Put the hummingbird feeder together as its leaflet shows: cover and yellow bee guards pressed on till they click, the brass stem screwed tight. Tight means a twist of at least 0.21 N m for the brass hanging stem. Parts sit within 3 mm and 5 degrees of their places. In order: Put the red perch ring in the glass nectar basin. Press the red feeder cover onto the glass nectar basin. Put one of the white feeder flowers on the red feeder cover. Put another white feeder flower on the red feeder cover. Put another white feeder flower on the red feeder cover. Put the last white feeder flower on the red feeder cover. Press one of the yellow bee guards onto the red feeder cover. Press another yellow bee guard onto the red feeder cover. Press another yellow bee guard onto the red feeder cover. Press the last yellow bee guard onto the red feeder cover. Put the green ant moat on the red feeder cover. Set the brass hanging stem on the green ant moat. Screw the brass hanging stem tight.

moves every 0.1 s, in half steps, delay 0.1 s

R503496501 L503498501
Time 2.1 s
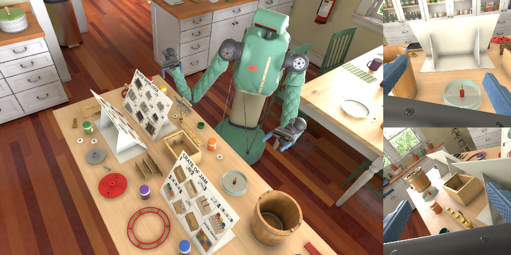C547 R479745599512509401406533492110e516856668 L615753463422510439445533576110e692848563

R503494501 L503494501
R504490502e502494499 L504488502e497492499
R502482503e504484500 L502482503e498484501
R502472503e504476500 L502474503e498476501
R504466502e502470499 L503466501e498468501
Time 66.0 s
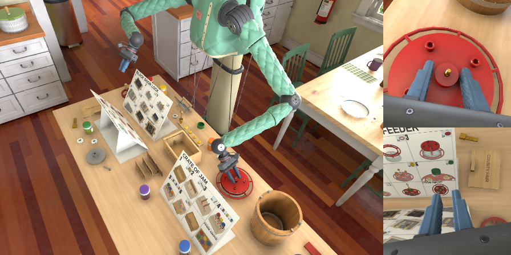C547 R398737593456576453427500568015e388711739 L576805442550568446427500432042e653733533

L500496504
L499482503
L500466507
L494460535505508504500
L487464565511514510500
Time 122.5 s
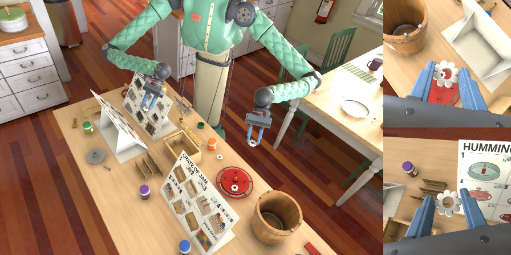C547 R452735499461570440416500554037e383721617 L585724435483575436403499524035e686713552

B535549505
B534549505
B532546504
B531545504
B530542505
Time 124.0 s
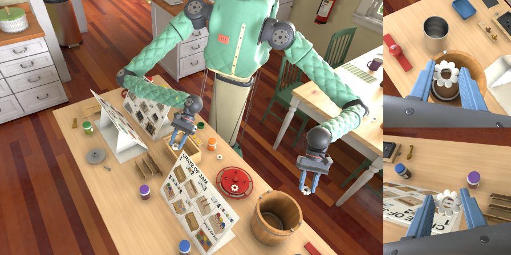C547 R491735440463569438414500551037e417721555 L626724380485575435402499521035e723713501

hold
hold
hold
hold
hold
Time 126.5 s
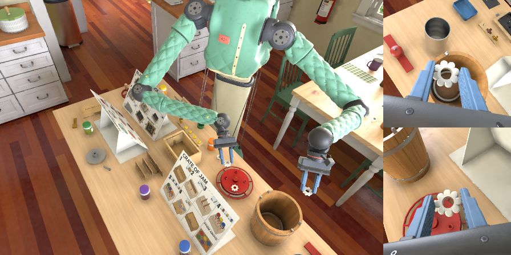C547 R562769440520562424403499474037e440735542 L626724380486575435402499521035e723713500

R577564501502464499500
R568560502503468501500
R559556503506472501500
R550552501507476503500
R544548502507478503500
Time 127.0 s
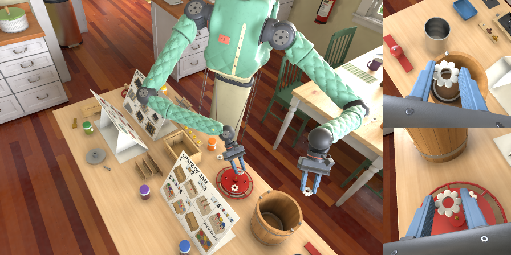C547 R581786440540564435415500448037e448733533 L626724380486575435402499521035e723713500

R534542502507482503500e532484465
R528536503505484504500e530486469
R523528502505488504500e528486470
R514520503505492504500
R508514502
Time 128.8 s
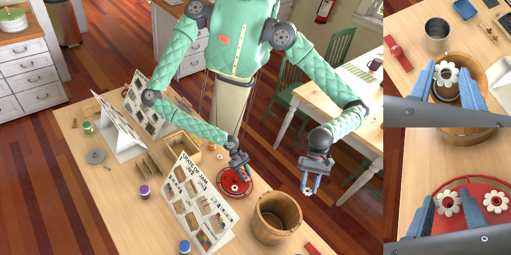C547 R589798440546569444423500437037e454730526 L626724380486575435402499521035e723713500

R501508502
R499508503
R498506504
R499506503
R498506501
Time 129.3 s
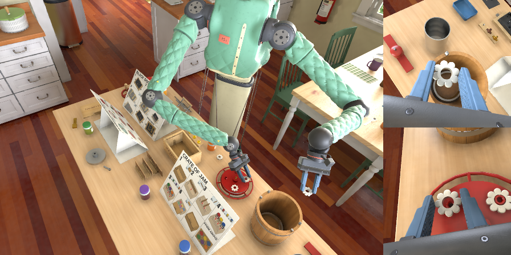C547 R589801440546569444423500437037e455731527 L626724380486575435402499521035e723713500

R498508501
R499508503
R499506503
R499506503
R499506503
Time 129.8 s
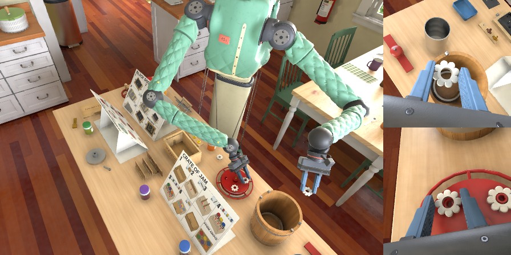C547 R589803439546569444423500436037e456732527 L626724380485575435402499521035e723713500

R499508503
R498508504
R498506504
R499504503
hold
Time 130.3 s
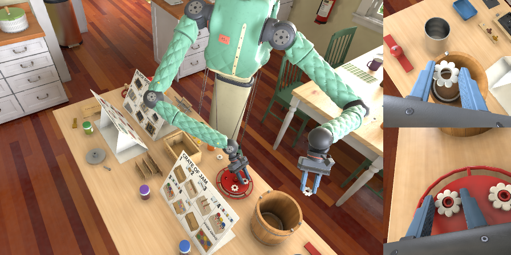C547 R589806439546569444423500437037e456733528 L626724380486575435402499521035e723713500

R499496503
hold
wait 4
R499498503500500500510 L488508515
R499498503500500500508 L476522525
L463538538
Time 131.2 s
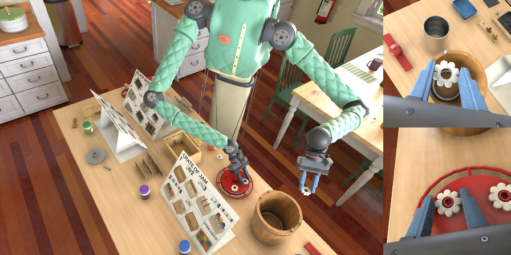C547 R589806439546569444423500437047e457733528 L624727382486575435402499521035e722714501

L450548549e474546507
L441560557500502500500e469556511
R499496503 L438562559e469556511
L436566563500502500500e465558513
R499494503 L437564562500504500500e466554514
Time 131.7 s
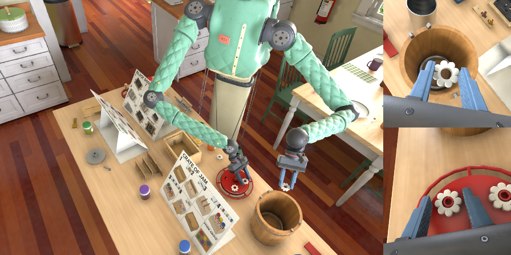C547 R589806439546569444423500437045e457733528 L609743396485575435402499522035e717727505

R499480503 L436568563500506500500e466554517
R495462503 L437564562500506500500e463554517
R472450511500504500500 L436564563500506500500e463554519
R443448522499508498500 L436566563500506500500e461552520
R418456531499512498500 L434566564500508500500e462550522
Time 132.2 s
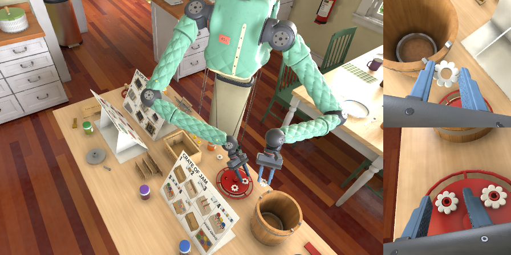C547 R583797441544569443421500439045e449730530 L592762413482575436404499527035e709740511

R402466537499512498500 L434566564500510500500e463548524
R398470537498512501500 L437566564500510500500e465546523
R396474538500514500500 L440566562500510500500e465544523
R400478536500512500500 L443562558500512500500e468538521
R397478536500512500500 L446560556500514500500e470532520
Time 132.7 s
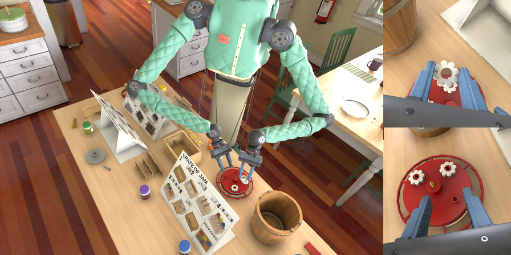C547 R556789451537569438414500449045e428727546 L575780429476575438407499536035e701752519

R398478537500512500500 L452552550500514500500e475526516
R397480540500510500500 L455546545498514501500e477522512
R399480539500510500500 L462540541498514501500e482516509
R396480538501512502500 L469536537500514500500e486512504
R393480538501512502500 L475530531500514500500
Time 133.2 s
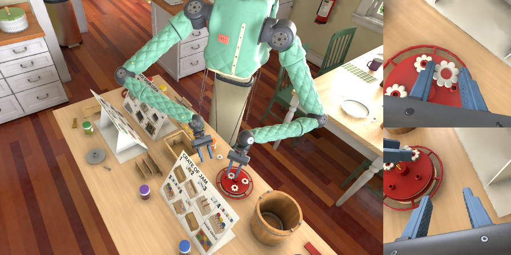C547 R528784461530569434409500458045e409720566 L564793440468575442412500548035e697757524

R398480537503510501500 L479524523500512500500
R396480538503510501500 L486520516500508500500
R393480538503510501500 L492516510500506500500
R398480537503510501500 L497508507
R397480540501510502500
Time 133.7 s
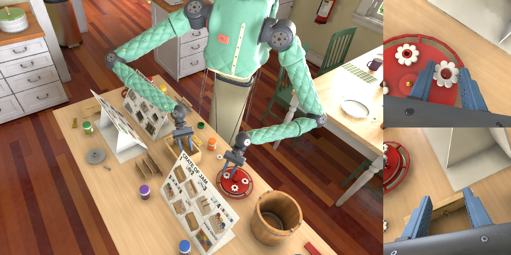C547 R500779471523571433406500467045e394707586 L561798444464575444416500554035e697757524

R397480540501510502500
R396478538503512501500
R395478537503512501500
R397478536503512501500
R396478538503512501500
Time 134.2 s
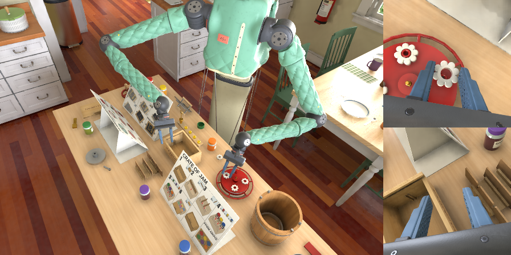C547 R472774481516572433403500477045e385693608 L561798444464575444416500554035e697757524

R399476539503514501500
R401476538503514501500
R401474535501514502500
R406476532501516502500
R419478529503516501500
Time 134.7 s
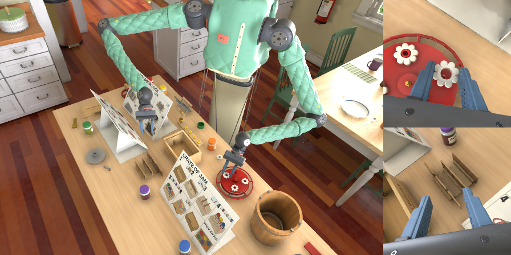C547 R444768491506574433400500491045e381680629 L561798444464575444416500554035e697757524

R442482521500512500500
R464484514500510500500
R484490508
hold
hold
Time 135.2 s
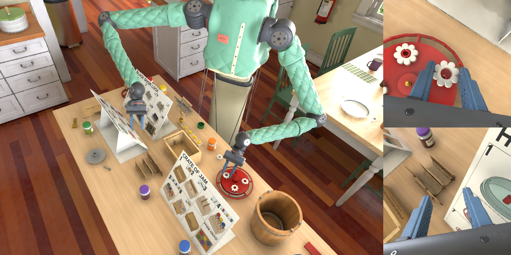C547 R435765495502574433400500498045e381676636 L561798444464575444416500554035e697757524

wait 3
R504498500 L506498501
L507498500
R506498501
hold
L503498501
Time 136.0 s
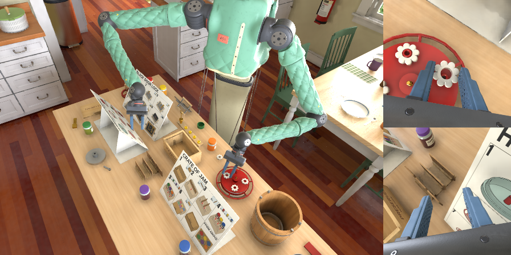C547 R435766495502574433400500498045e381677635 L561798444464575444416500554035e698757524

R503496501
L503500501
L502504503
L502506503
L502508503
L501508502
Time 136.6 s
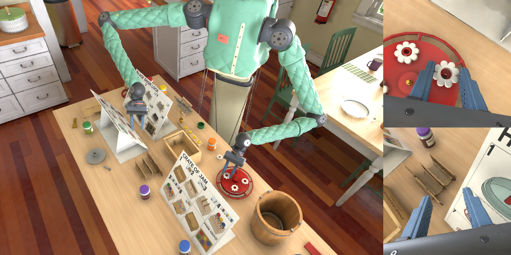C547 R435766494502574433400500498045e381677635 L561800444464575444416500554035e697757524

L503508501
L503508501
L503508501
L503508501
L503508501e489508502
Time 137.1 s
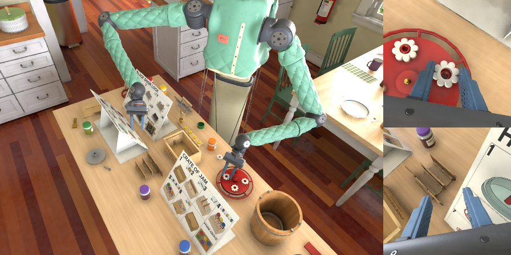C547 R435766494502574433400500498045e381677635 L561803444464575444416500554035e697757525

L501510502e491508504
L501508502e491506501
L503508501e492504498
L503508501e492504498
L503508501e492504498
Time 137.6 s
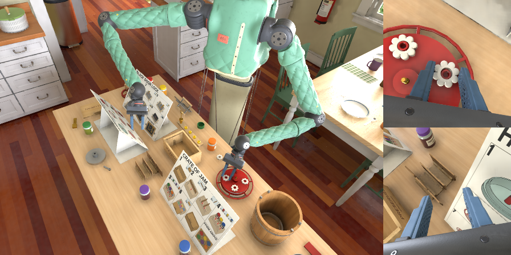C547 R435766494502574433400500498045e381677635 L561806444464575444416500554035e696759526

hold
L503498501
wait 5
L504498502500500500511
hold
hold
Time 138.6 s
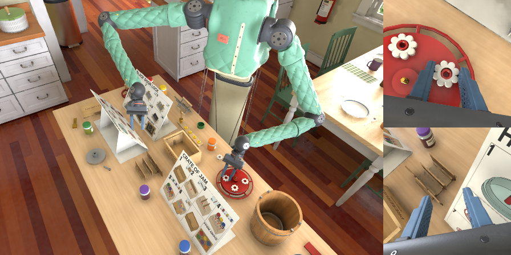C547 R435766494502574433400500498045e381677635 L561806444464575444416500554039e696758527

hold
L501496502
L501484502
L501472502
L500468522500502500500
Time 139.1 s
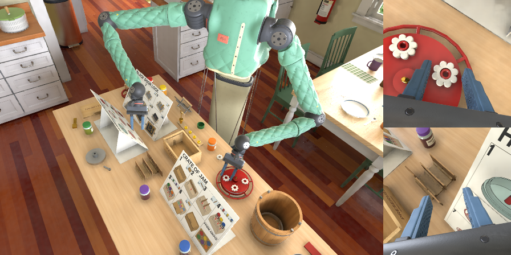C547 R435766494502574433400500498045e381677635 L561803444464575444416500554046e697758526

L495474551500504500503
L493488578500508500500e508504523
L492502591502512499503e511504531
L491508594502514499500e513502527
L491510586500516500503e512500523
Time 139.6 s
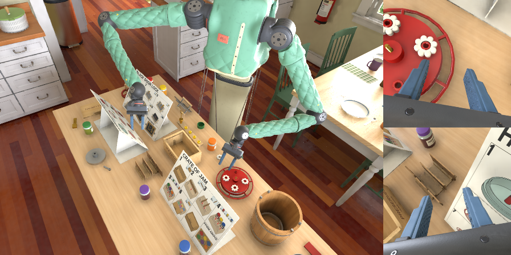C547 R435765495502574433400500498045e381677635 L559801464460575448421500561052e701757532

L493512578500516500500e514498517
L494510568502516499503e510496512
L496510560502514499500
L495508555502514499500
L497508547502512499500
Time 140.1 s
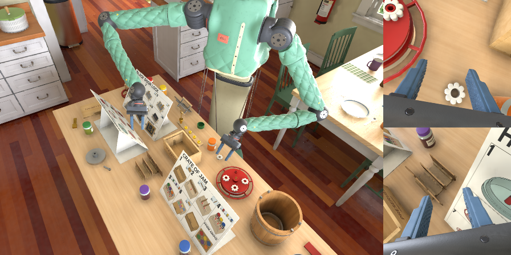C547 R435766494502574433400500498045e381677635 L557804482454576454430501571058e705756537

L499508536502510499500
L500510526502508499500
L500510514
L502506506500502500500
L502502503
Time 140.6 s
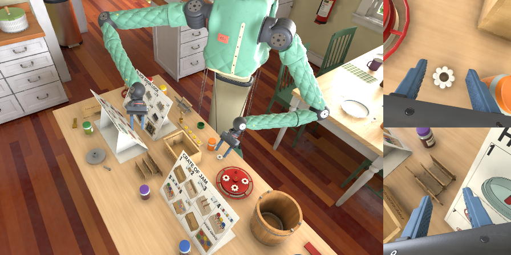C547 R435766494502574433400500498045e381677635 L556807488452577458434501575058e706755537

hold
hold
L503508501501500502500
L500520500
L500528500
L501528502e492510505
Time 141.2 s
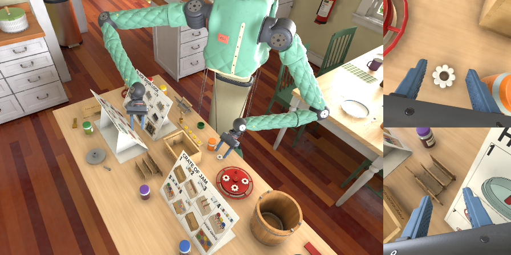C547 R435766495502574433400500498045e381677635 L556810488452577458434500576058e705756537

L504526502e493508507
L501518502e492506503
L503510501e494504499
Le496504498
hold
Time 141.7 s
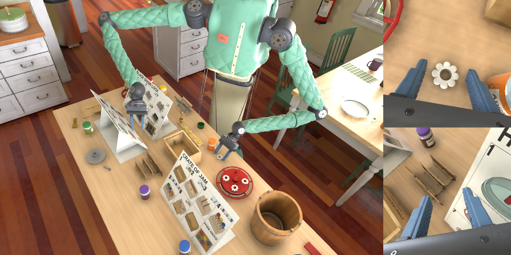C547 R435766495502574433400500498045e381677635 L556816488452577458434500576058e705757539

L501498502500500500460
L501498502500500500460
L503498501500500500460
L503498501500500500460
L503498501500500500490
L501498502501500502490
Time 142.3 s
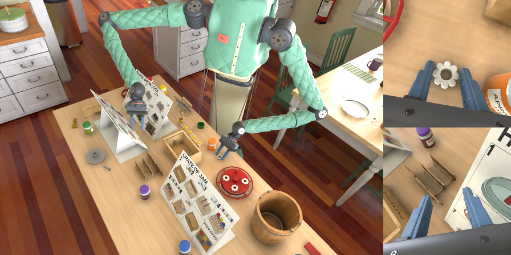C547 R435766494502574433400500498045e381677635 L556816488452577458434500576038e705757539

L501498502501500502490
L503498501
hold
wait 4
L504482500
L508466495500496500500
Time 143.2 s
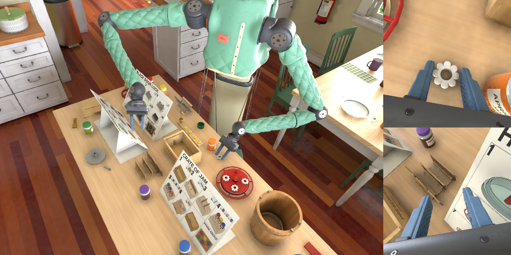C547 R435766494502574433400500498045e381677635 L556815488451577459434499575038e705757538

L519456478500486500500
L530450462500476500500e497504509
L537450447500470500500
L542454440499468498500
L542462440499470498500
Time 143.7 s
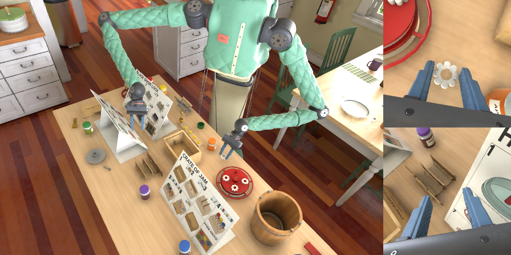C547 R435766495502574433400500498045e381677635 L563804479460577451422499562038e706756539

L539468442500472500500
L533476448498476501500e487512501
L530482454498476501500e483514504
L527488464500478500500e482514502
L522490467499482498500e481512500
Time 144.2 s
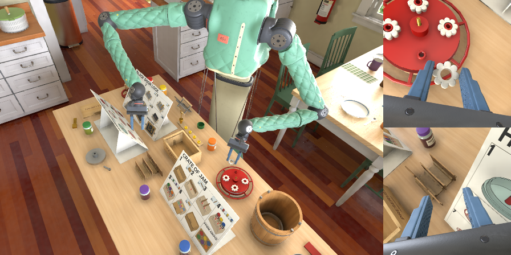C547 R435766494502574433400500498045e381677635 L572797464473577442409499542038e705758540

L518494472499484498500
L515496476498484501500
L514498481498486501500
L512500485500490500500
L509500487500490500500
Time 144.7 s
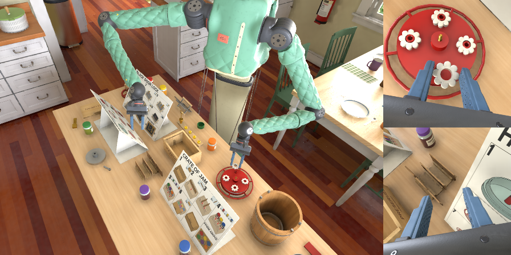C547 R435766494502574433400500498045e381677635 L576797457481577439404499528038e701760541

L508500490500492500500
L507502493500494500500
L507504496500494500500
hold
hold
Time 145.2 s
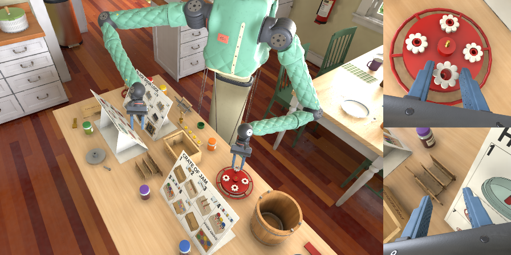C547 R435766494502574433400500498045e381677635 L577798455485577438402499522038e699762542

L503498501
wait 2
L502502499
L503506498498500501500
L503510498
L503510501
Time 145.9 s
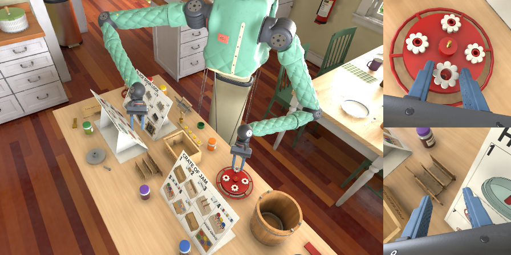C547 R435766494502574433400500498045e381677635 L577799454485577437402499522038e699762542

L503508501
L503508501
L503510501
L502510503
L502510503
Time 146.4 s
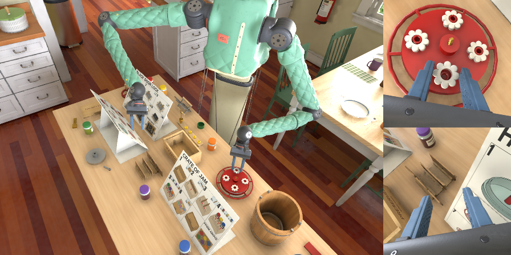C547 R435766494502574433400500498045e381677635 L577802455485577437402499522038e699762543

L503510501e492508503
L503510501e492508503
L503508501e493506500
L501508502e493504500
L501508502e494504499
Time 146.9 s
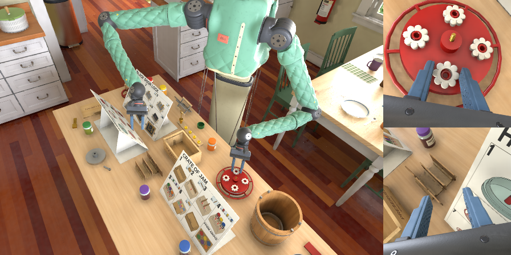C547 R435766494502574433400500498045e381677635 L577805454485577437402499522038e699763544

Le493504497
L503502501
L503498501
hold
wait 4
L503498501500500500510
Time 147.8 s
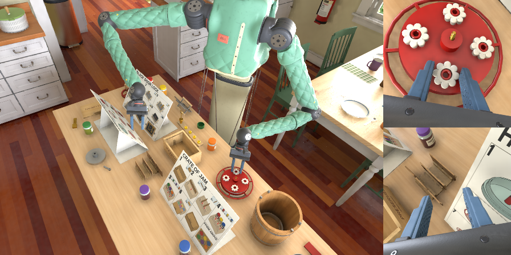C547 R435766494502574433400500498045e381677635 L577806454485577437402499522038e699763544

L503498501500500500508
hold
hold
L501488502
L501472502
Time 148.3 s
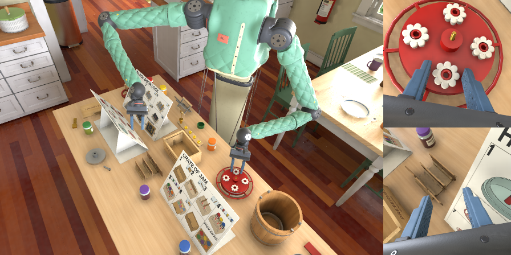C547 R435766494502574433400500498045e381677635 L577805454485577437402499522046e699763544

L490462511503500501500
L467460531509500499500
L443466548512500497500
L427472561512500497500e424544497
L420478568511502498500e418546505
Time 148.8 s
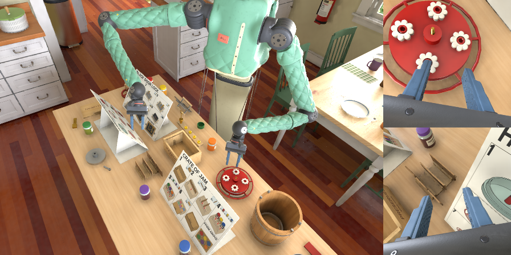C547 R435766494502574433400500498045e381677635 L566796464487581443402499522046e689768542

L422484571506506498500e423542509
L423488573502508499497e428536511
L425490572500510500500e434532512
L425492575498512501500e440526515
L428498577495514503500e450522518
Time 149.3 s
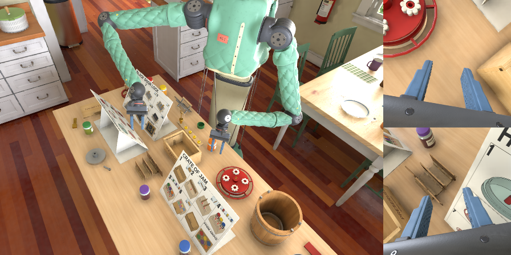C547 R435766495502574433400500498045e381677635 L544793483483583446404500529043e672777546

L432502579492516503497e458518520
L439506575491518504500e469514518
L448510571492520505500e481510515
L460516567493520504500e491506513
L468520561495520503500e498502508
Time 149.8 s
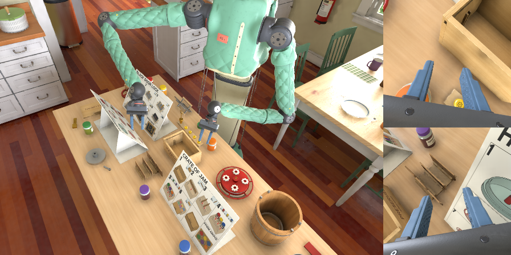C547 R435766495502574433400500498045e381677635 L528796503472578444411500545040e666780552

L479522552495520503500e505498504
L486524545497518502500
L494522535498514501500
L497520525501510502500
L503518515503508501500
